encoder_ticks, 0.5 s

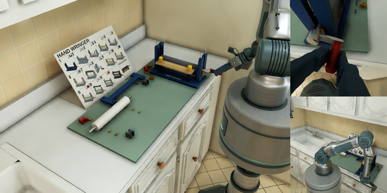R joints 93 52 127 88 49 29, 195 -400 60, 75 -3 -66, -34 -88 -34, 20. Torso joints 330. Base. Camera 290 936 852, 18 -78 -60, -98 -22 -2
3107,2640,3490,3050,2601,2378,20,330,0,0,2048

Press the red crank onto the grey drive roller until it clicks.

3110,2639,3492,3048,2600,2377,33,330,0,0,2048
